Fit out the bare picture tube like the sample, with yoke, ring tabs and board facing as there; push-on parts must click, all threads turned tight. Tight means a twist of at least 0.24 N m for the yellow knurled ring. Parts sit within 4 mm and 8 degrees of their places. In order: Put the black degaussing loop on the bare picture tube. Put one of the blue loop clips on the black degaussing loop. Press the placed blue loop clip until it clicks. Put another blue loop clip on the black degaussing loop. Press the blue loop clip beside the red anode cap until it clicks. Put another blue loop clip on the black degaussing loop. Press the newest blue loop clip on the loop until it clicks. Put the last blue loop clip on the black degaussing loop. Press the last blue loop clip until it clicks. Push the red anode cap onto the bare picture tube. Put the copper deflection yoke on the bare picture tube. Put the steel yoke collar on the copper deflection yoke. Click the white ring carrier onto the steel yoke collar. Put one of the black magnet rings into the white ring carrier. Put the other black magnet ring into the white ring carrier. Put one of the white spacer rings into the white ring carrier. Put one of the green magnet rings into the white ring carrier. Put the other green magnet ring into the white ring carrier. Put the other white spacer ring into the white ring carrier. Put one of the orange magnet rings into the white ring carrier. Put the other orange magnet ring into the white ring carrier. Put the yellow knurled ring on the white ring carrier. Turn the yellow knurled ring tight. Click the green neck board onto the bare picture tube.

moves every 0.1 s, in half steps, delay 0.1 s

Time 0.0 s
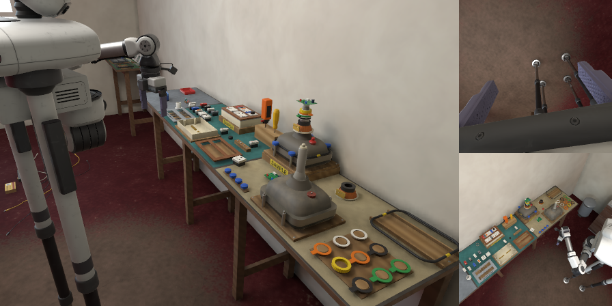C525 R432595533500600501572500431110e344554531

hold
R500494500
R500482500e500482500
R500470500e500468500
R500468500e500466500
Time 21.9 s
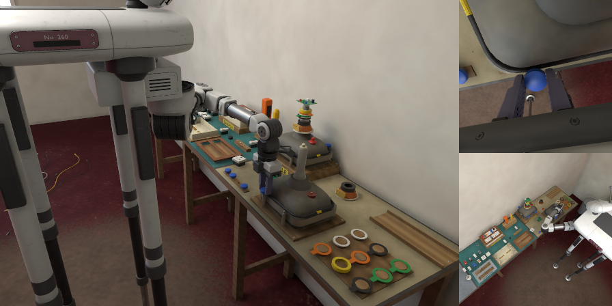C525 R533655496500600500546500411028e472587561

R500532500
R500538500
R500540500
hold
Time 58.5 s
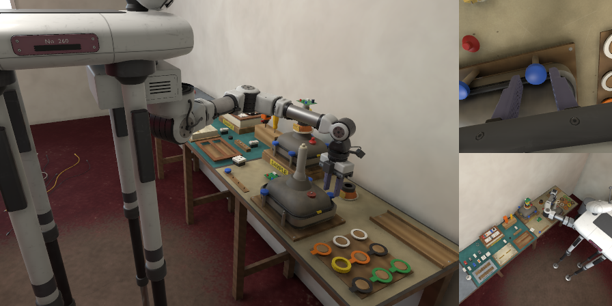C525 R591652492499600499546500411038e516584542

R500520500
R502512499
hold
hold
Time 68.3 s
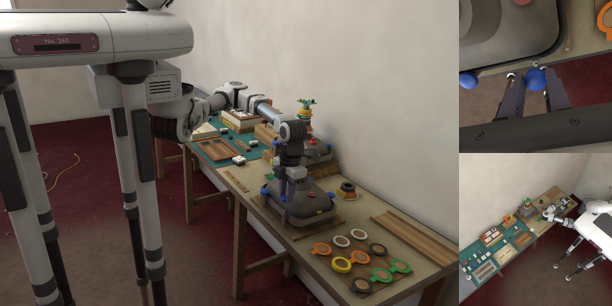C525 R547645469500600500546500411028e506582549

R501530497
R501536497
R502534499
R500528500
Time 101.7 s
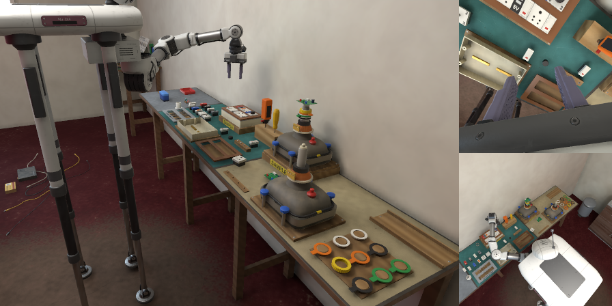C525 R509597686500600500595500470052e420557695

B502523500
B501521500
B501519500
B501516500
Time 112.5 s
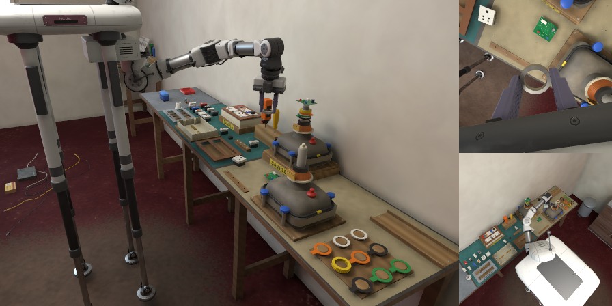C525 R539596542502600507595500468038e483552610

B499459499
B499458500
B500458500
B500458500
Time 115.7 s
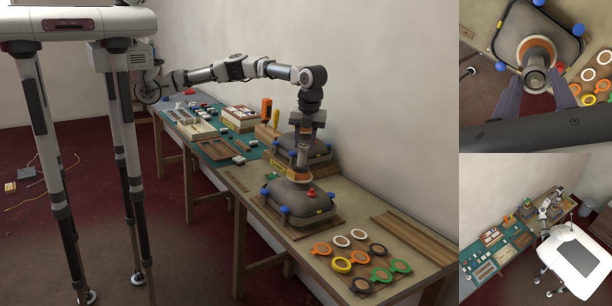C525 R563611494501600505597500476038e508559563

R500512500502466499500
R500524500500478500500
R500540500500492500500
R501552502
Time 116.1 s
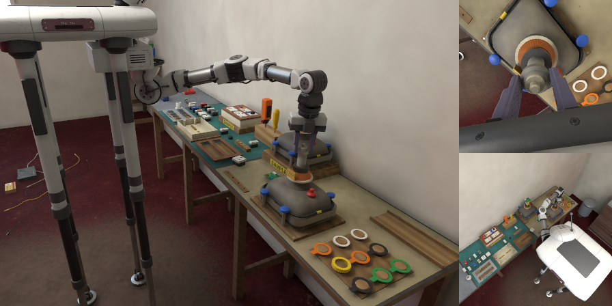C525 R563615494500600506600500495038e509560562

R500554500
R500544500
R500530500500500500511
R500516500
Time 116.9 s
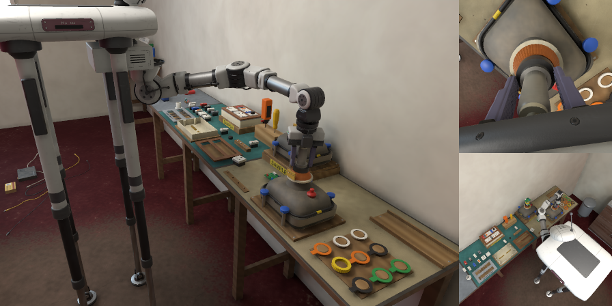C525 R563626494501600506600500495049e510566564

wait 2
R500476500
R500448500
R499414503
R495394510
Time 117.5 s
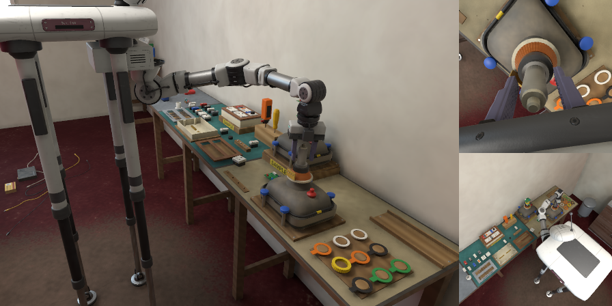C525 R563619494500600506600500495049e510564563

R488382526500498500500
R479388546
R469406573500496500500
R458428593500494500500
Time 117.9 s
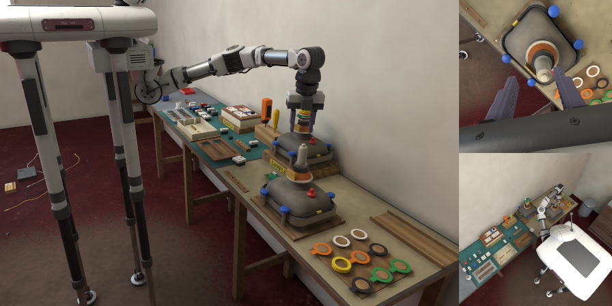C525 R559595501501600505600500497049e507552567

R450456607498492501500
R447480614499492503500
R446496619501492502500
R446504619501492502500
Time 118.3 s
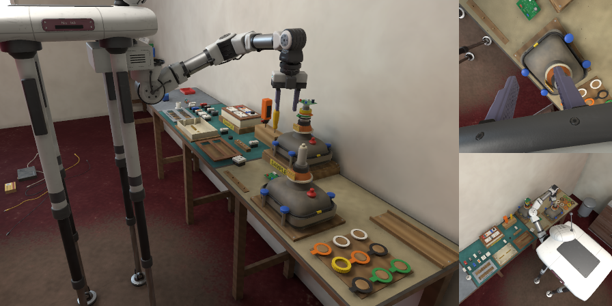C525 R549587524500600505600499502049e500544591

R445506618498492501500
R445506618499492503500e443522614
R446508619501492502500e440532609
R446508619500492500500
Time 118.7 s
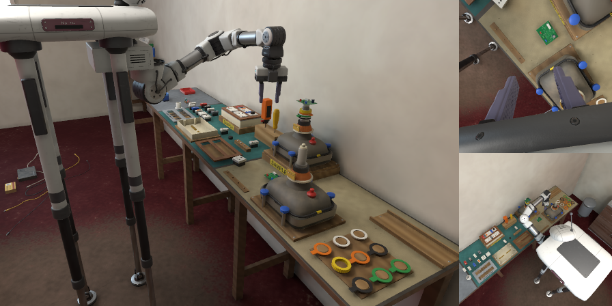C525 R537588549500600504600500508049e488544616

R446508619498492501500
R444506620499492503500
R446506619499492503500e397508577
R447506617500492500500e392508568
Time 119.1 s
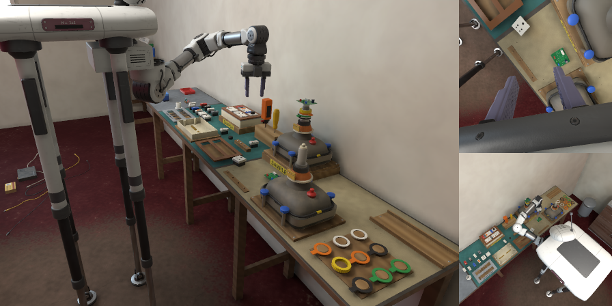C525 R525589574500600504599500513049e471549637

R445506618500492500500e392520561
R445506618498494501500e395532554
R447508617498494501500e389520541
R447506617501492502500e389512530
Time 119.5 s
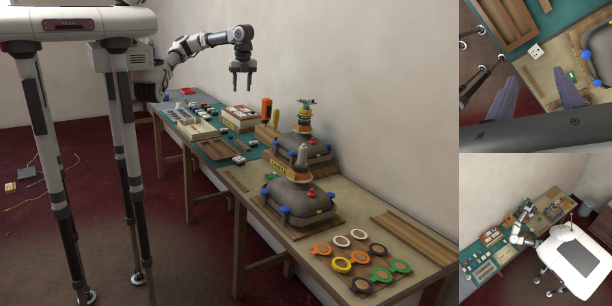C525 R513590599500600502598500518049e447553650

R447504617501492502500e384494517
R448504618500492500500e388494507
R448506618500492500500e397506504
R447506617500492500500e404496493
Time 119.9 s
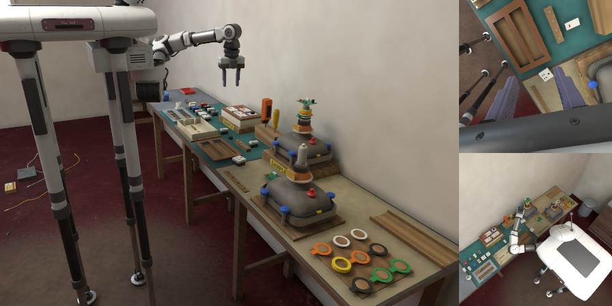C525 R501591624500600502597500524049e423553654

R448506615500492500500e411494488
R447504617500492500500e427508491
R447506617500492500500e440518494
R448506615500492500500e444494485
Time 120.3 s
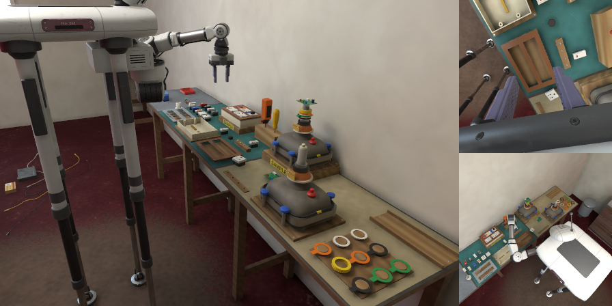C525 R489592649500600502595500530049e404554653

R448504615500492500500e455486483
R447502617500494500500e465500489
R448506618500494500500
R449508617500492500500
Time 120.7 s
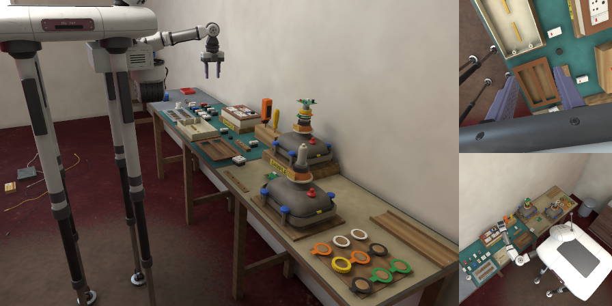C525 R479593670500600501594500534049e394554650

R448506615500492500500
R447504617502492499500
R448504618502492499500
R451506616500492500500
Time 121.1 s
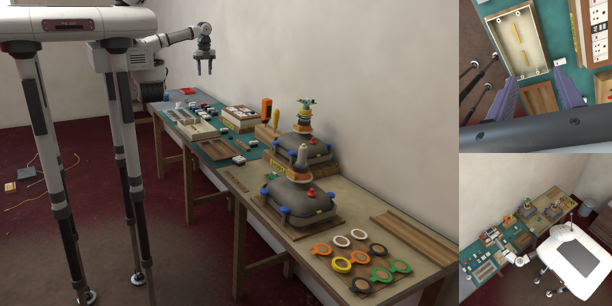C525 R465595699500600500592500540049e392558650

R454506612500492500500
R459506602503494501500
R468504578503496501500
R479502555
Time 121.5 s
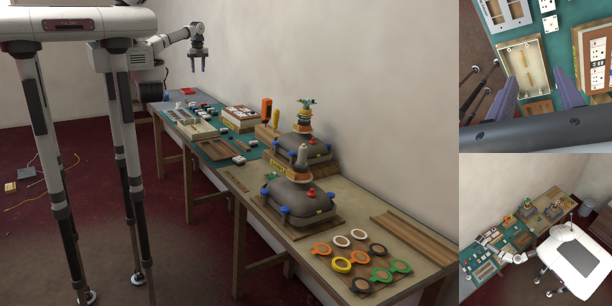C525 R455596721500600500589500545049e399559653

R492500529500498500500
R499500510
hold
R502500499
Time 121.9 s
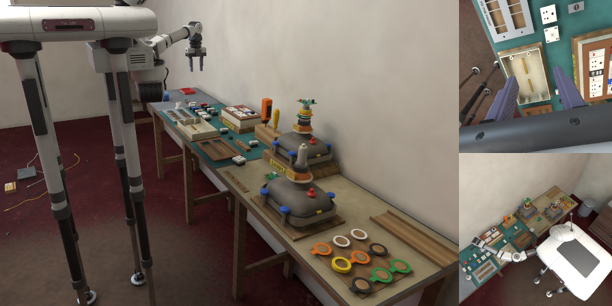C525 R452596726500600499589500546049e404560654

hold
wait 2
R503500501
hold
hold
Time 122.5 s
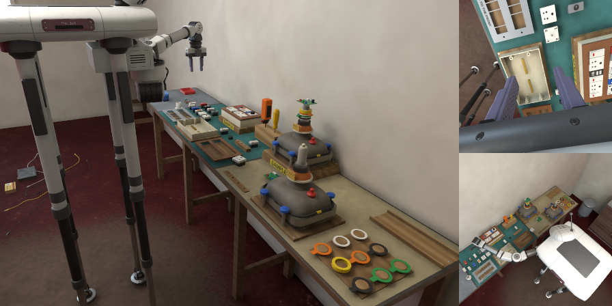C525 R453596726500600500589500546049e404560654

hold
B500502500
B500505500
B499510500
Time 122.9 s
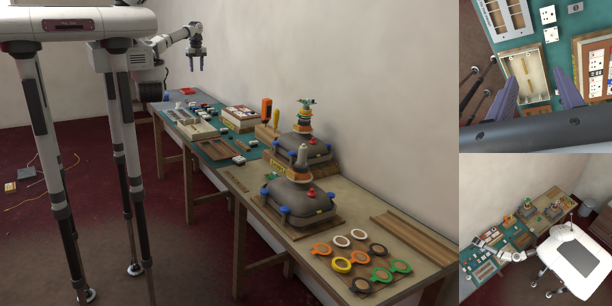C525 R453596727500600500589500546049e404560654

B499515500
B499521500
B499526500
B498530500
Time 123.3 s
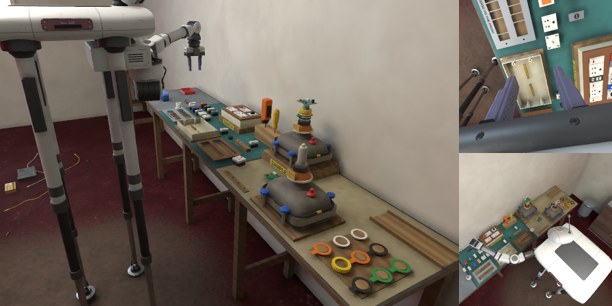C525 R449596733500600500589500546049e401560660

B498533500
B498536500
R500500500 B498539500
B498542500
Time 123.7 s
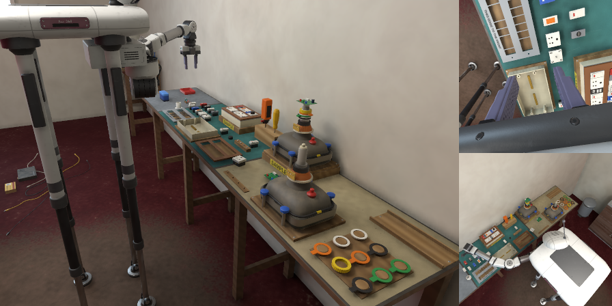C525 R442596745500600500589500546049e394560672

B498543500
B498543500
B498543500
B498543500
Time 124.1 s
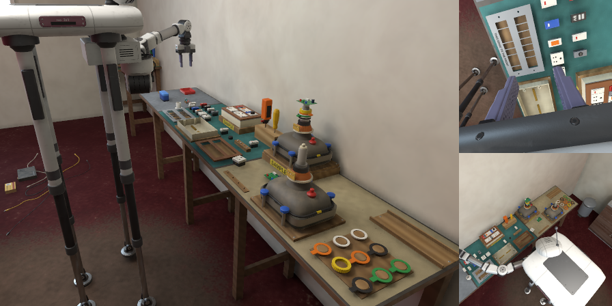C525 R433596762500600500589500546049e385560687

B498542500
B498539501
B498536501
B498533500
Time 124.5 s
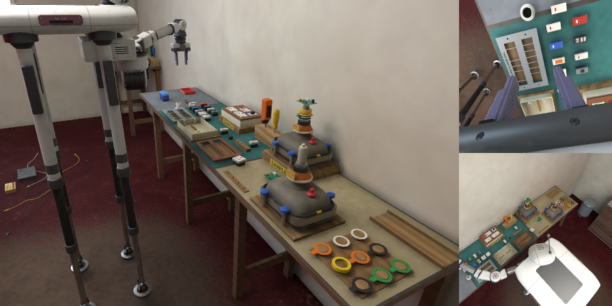C525 R424596777500600500589500546049e376560703

B498530500
B499526500
B499521500
B499515500
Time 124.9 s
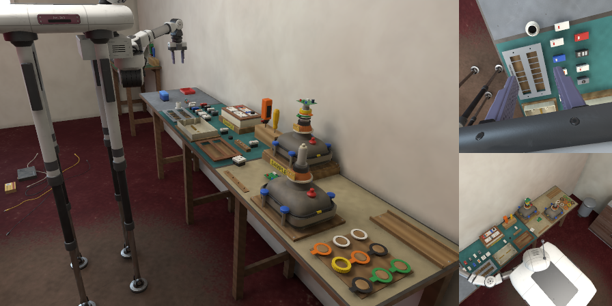C525 R417596788500600500589500546049e369560714

B499510500
hold
hold
hold
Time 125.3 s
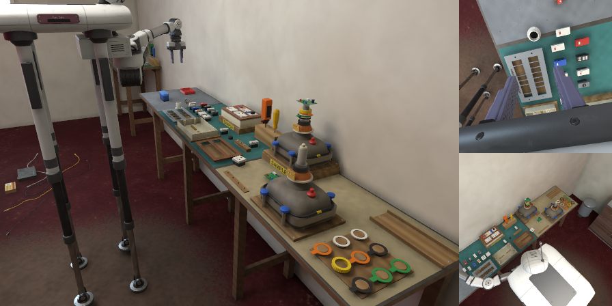C525 R416596791500600500589500546049e367560718

hold
hold
R500522500
R500548500
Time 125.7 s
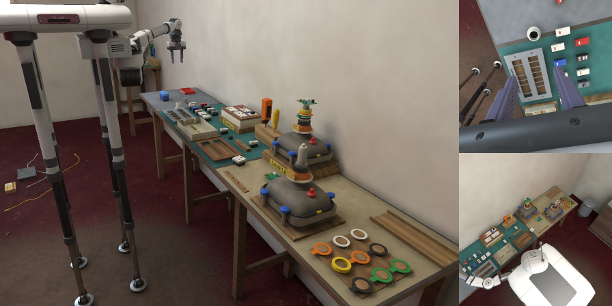C525 R416596790500600500589500546049e367560718

R498576504
R498596504
R498612504
R499618503
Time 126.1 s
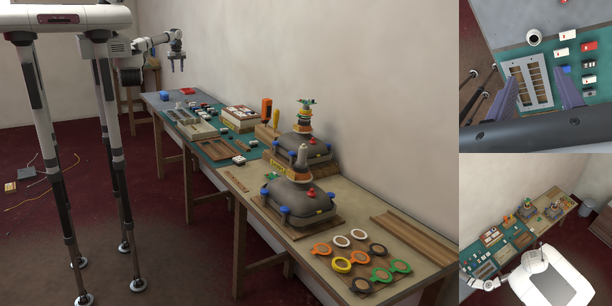C525 R416614791500600500589500546049e363567719

R499620505
R500618504
R499610503
R499598503
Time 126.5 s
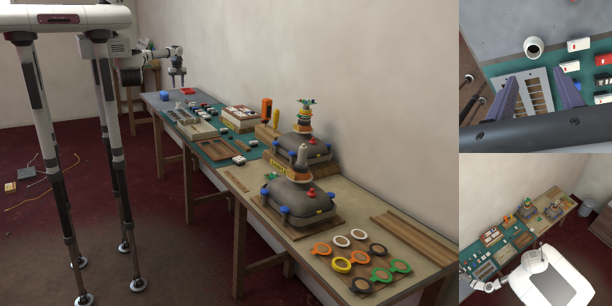C525 R415639792500600499589501546049e361579720

R499576503
R500552500
R500526500
hold
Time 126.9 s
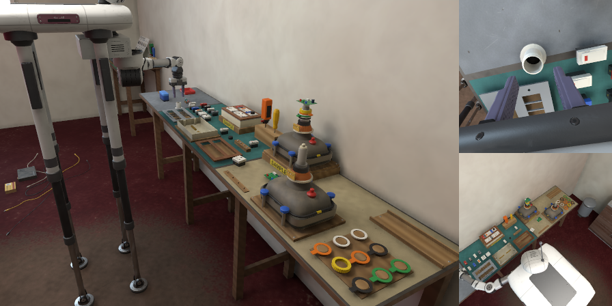C525 R415654792500600500589501546049e362588720

R500500500
hold
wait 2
R498516501
R497534502
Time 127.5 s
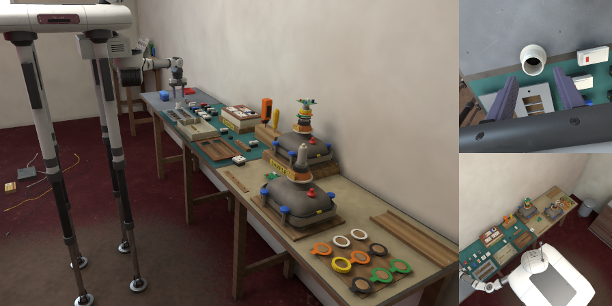C525 R415654792500600500589500546049e362588720

R496550500
R496554500
R496550500
R498542501
